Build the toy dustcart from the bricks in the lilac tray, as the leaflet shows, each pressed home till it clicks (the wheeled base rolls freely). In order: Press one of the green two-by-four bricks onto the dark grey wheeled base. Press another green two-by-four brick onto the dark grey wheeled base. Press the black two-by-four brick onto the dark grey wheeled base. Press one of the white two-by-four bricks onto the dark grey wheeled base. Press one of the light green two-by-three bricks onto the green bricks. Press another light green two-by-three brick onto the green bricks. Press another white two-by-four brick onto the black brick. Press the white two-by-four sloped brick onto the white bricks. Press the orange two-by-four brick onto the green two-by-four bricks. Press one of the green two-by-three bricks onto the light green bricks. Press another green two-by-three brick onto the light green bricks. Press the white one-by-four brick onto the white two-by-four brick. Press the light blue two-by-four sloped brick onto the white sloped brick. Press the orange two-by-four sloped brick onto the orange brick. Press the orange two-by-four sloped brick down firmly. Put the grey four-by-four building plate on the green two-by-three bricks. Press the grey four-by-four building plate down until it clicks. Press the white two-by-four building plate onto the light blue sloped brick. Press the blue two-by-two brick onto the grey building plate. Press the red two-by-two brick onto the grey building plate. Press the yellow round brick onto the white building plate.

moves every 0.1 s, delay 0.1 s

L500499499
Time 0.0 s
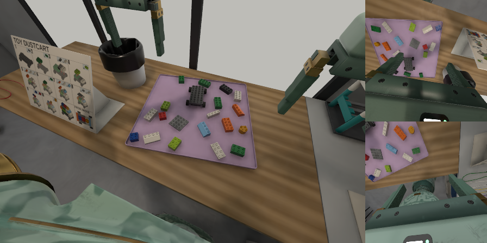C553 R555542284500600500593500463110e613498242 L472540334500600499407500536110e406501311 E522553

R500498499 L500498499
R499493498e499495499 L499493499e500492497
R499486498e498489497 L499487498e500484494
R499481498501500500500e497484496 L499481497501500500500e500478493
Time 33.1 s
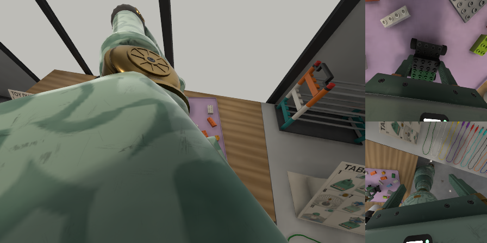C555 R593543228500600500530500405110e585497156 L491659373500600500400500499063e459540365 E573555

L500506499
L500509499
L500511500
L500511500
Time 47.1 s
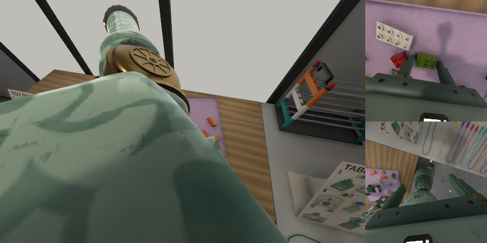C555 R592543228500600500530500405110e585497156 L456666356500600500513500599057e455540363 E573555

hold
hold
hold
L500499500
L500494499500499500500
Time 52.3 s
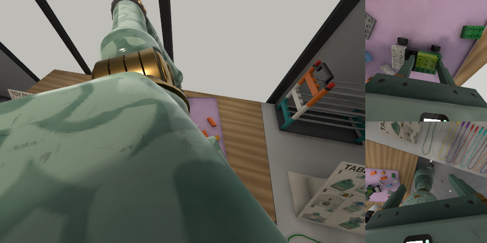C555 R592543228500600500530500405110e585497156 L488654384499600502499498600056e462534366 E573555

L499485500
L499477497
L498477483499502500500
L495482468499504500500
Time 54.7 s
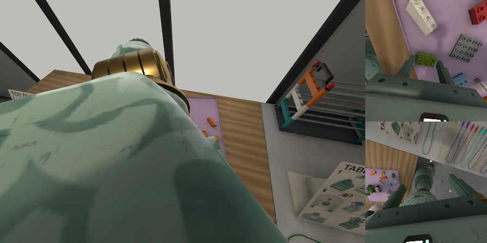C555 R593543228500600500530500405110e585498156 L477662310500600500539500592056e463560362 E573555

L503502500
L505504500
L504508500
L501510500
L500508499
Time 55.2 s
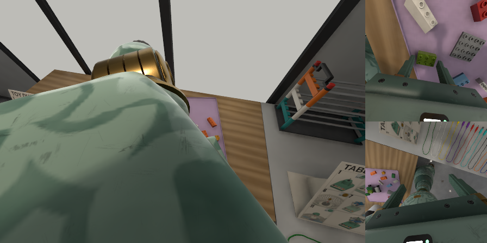C555 R593543228500600500530500405110e585498156 L479664310500600500539500592056e463562362 E573555

L499505500500501500500
hold
hold
L500500500500500500480
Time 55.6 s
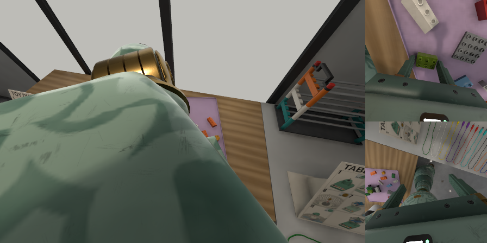C555 R593543228500600500530500405110e585498156 L479666310500600500540500592056e464564361 E573555

hold
hold
hold
L500499500
L500494500
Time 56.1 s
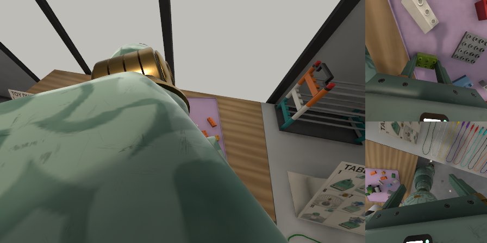C555 R593543228500600500530500405110e585498156 L479666310500600500540500592047e464564361 E573555

L500487503500499500500
L503481515500497500500
L507478529500496500500
L510478543500494500500
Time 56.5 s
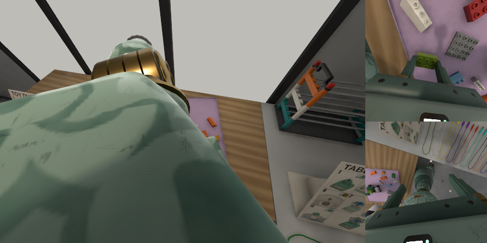C555 R593543228500600500530500405110e585498156 L480660314500600500537500593047e463558363 E573555

L513480553500492500500
L514482557500491500500
L514483557500490500500
L514484558500489500500
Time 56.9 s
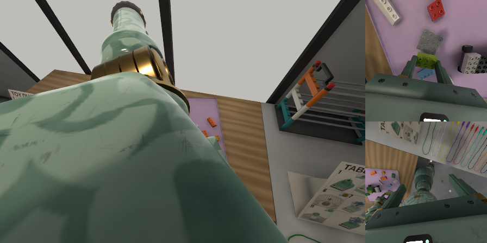C555 R593543228500600500530500405110e585498156 L485652337499600500526500597047e460538365 E573555

L514485557500489499500
L514484557500489499500
L514485557500490500500
L514487557500491500500
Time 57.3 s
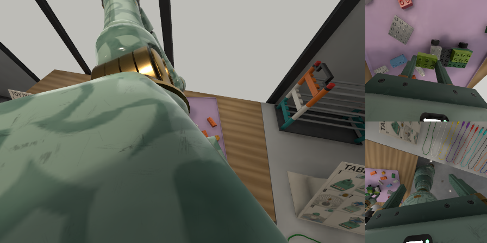C555 R593543228500600500530500405110e585498156 L491645362500600500510500600047e459527364 E573555

L513491554500492500500
L510500541500495500500
L506509525500497500500
L503510511
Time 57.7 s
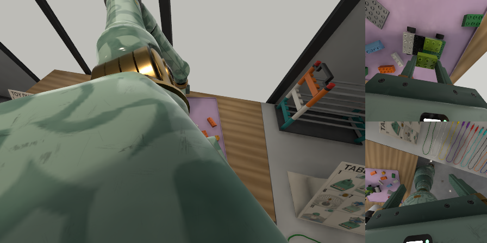C555 R593543228500600500530500405110e585498156 L496643383500600500500500600047e460528365 E573555

L501507502
L500504499
L499502499
hold
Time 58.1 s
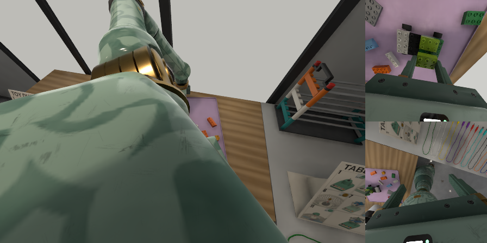C555 R593543228500600500530500405110e585498156 L497646384500600500499500600047e461532366 E573555

hold
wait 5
L499506499
L499512499501500501500
L498513500
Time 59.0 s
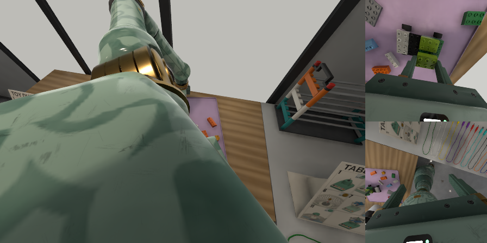C555 R593543228500600500530500405110e585497156 L496647384500600500499500600047e461533366 E573555

L498511500
L498508500
L499504499
L500502500
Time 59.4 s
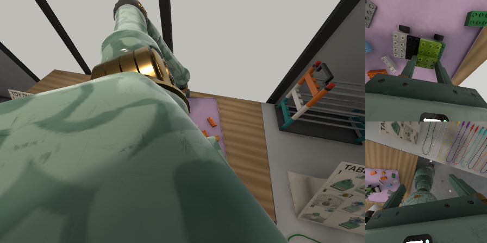C555 R593543228500600500530500405110e585497156 L496652384499600501499499600047e462537366 E573555

L500501500
L500503500
L500506500
L500509499
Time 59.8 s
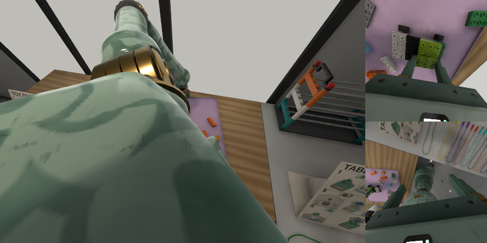C555 R593543228500600500530500405110e585498156 L496653385499600501499499600047e462538366 E573555

L500511499
L500509499
hold
L500506499
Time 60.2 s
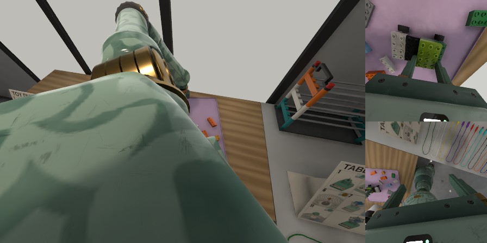C555 R593543228500600500530500405110e585498157 L496654385499600501499499600047e463539367 E573555

L500502500
L500501500
hold
hold
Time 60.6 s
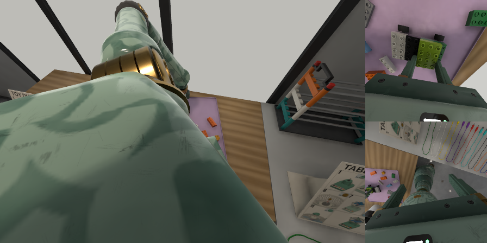C555 R593543228500600500530500405110e585497156 L496654384499600501499499600047e462538366 E573555

hold
hold
hold
hold
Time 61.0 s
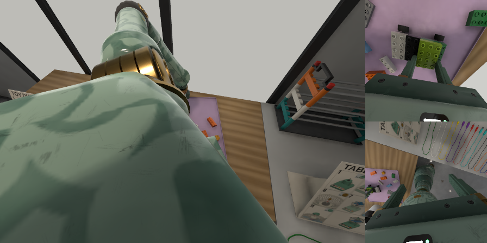C555 R593543228500600500530500405110e585498156 L496654384499600501499499600047e462538366 E573555

hold
hold
L500500499499500501529
hold
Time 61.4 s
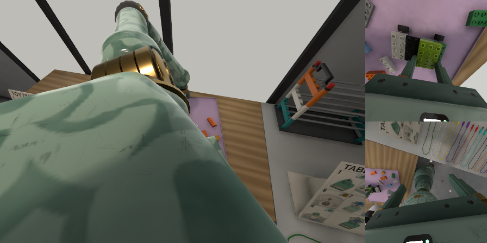C555 R593543228500600500530500405110e585498156 L496654384499600501499499600048e462538366 E573555

L500498500500500500500
L499494500
L498485499
L495477496500501500500
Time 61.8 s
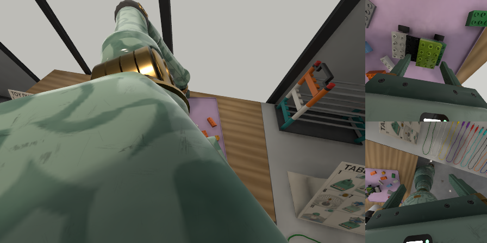C555 R593543228500600500530500405110e585497156 L496653384498600501500499600076e462537366 E573555

L482481484500503500500
L466491472500504500500
L457500464500506500500e492480495
L453506461500508500500e490489495
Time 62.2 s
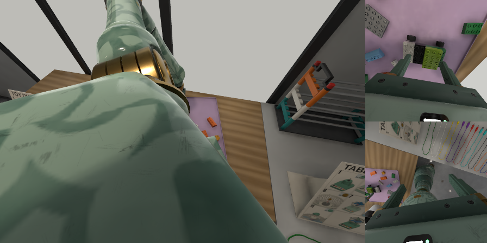C555 R593543228500600500530500405110e585498156 L488646378498600501503499600076e460526365 E573555

L453509460500509499500e487496495
L452510460499510500500e482502494
L452510459499511500500e475507491
L454510461500510500500
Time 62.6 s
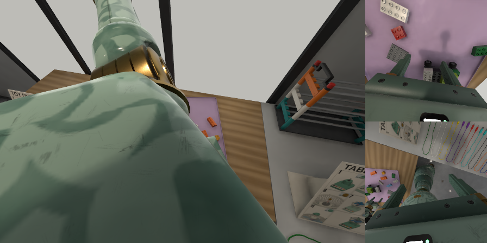C555 R592543228499600500530500405110e585497156 L467649360499600501515499599076e454524362 E573555

L462510468500507500500
L471510476499505500500e488511495
L476510481499504501500e496511499
L477511483500504501500e509514506
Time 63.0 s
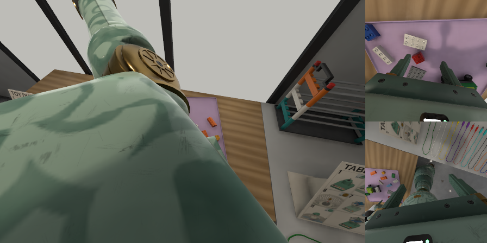C555 R593543228500600500530500405110e585497156 L452653346501600500526500597076e444528358 E573555

L482514486e526521514
L489517489500502500500e532526515
L496513494
L499507498
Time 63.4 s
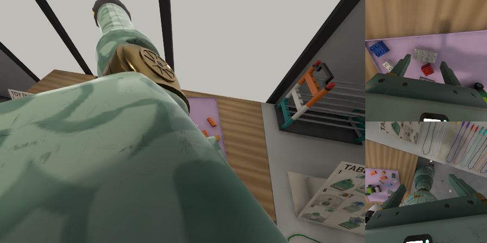C555 R593543228500600500530500405110e585497156 L444659340500600500530500595076e453537363 E573555

hold
hold
hold
L500500500
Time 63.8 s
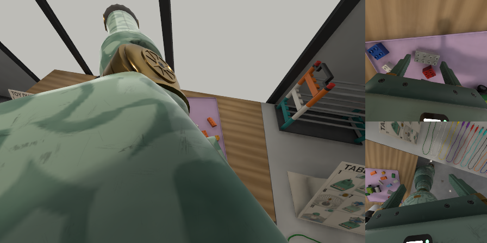C555 R593543228500600500530500405110e585497156 L444661339500600500530500595076e455539364 E573555

hold
hold
L500504501
L500507501
L500509500499500499500
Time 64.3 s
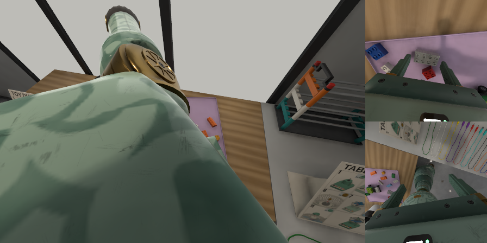C555 R593543228500600500530500405110e585497156 L444662339500600500530500595076e456540364 E573555

L500509499
L499507499500500500500
L500504500
L499502500
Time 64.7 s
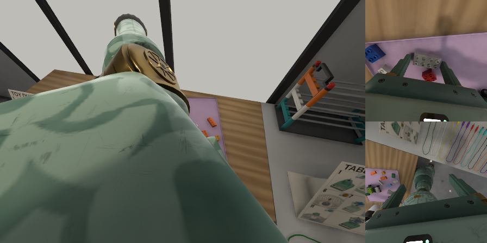C555 R593543228500600500530500405110e585497156 L444666339500600499530500595076e460545365 E573555

hold
hold
hold
L500499500500500500476
hold
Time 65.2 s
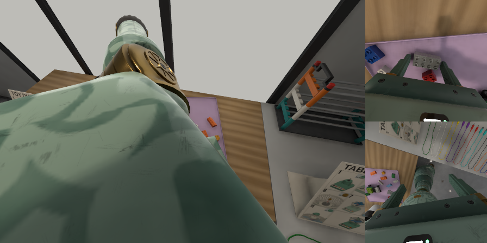C555 R593543228500600500530500405110e585497156 L444666339500600500530500595076e460546365 E573555

L500500500
hold
L500497500
L500491499
Re500501500 L500481499e485477497
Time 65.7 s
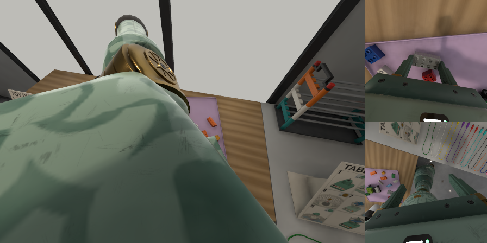C555 R593543228500600500530500405110e585497156 L444666339500600500530500595063e460545365 E573555

Re500501499 L500470500500501500500e483466496
L508466507500507500500e488458496
L525470518500516500500e498461497
L536476526500525500500
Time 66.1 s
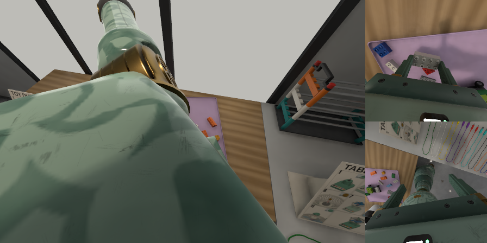C555 R593543228500600500530500405110e585497156 L445654341500600500534500594063e454532363 E573555

L541482528500530500500
L543486529500533499500
L541489528500534499500
L541490529501534499500
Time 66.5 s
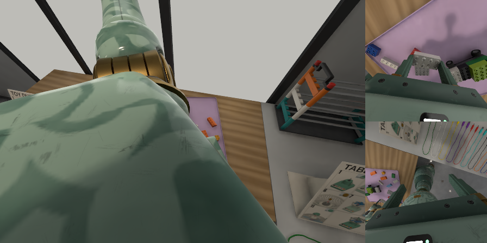C555 R592542228500600500530500405110e585497156 L461646352499600500570501572063e461520364 E573555

L541490529501534499500
L543491531501533499500
L545494531500531500500
L539500526500525500500
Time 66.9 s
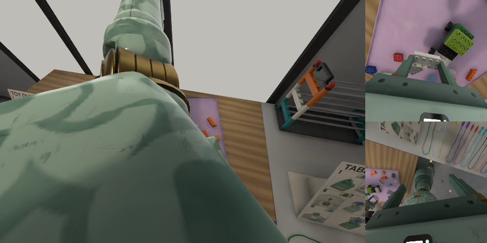C555 R592542228500600500530500405110e585497156 L479642365500600500596500528063e478515366 E573555

L527507517500516499500
L514510510500508499500
L504509504
L500505501
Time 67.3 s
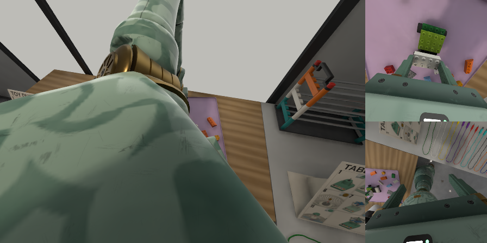C555 R592543228500600500530500405110e585497156 L491644373500600499600500501063e490518366 E573555

hold
hold
L500500499
hold
hold
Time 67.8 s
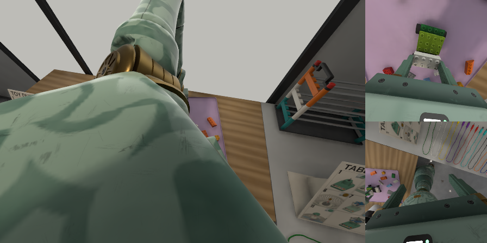C555 R592542228500600500530500405110e585497156 L491646374500600500600500501063e490519367 E573555

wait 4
L501501498500501500500
L501503496499501501500
L500507497
L500511499
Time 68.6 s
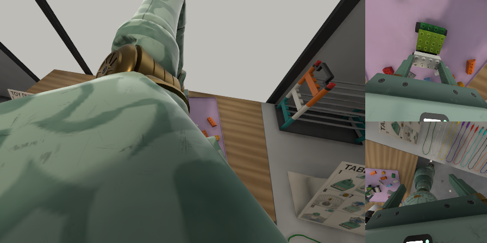C555 R592542228500600500530500405110e585497156 L492647373499600499600501500063e491520367 E573555

L499512501
L499509502
L499506501
L500504501
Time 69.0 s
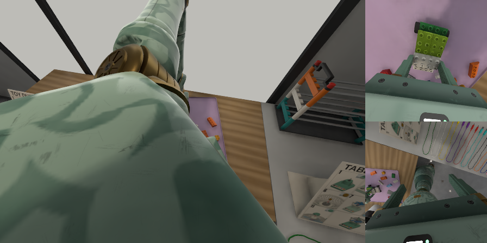C555 R592542228500600500530500405110e585497156 L492652373499600498600501500063e491524367 E573555

L500502500
L500501500
L500503500
L499506499
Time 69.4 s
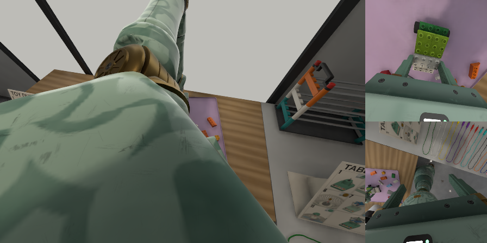C555 R592542228500600500530500405110e585497156 L492653373499600498600501500063e491526368 E573555

L499508499
L499510500
L499510501
hold
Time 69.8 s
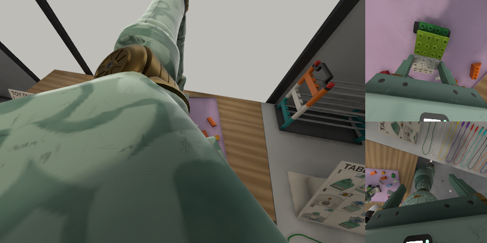C555 R592543228500600500530500405110e585498157 L492654373499600498600501500063e491527368 E573555

L499505501
L499501501
L499500501
hold
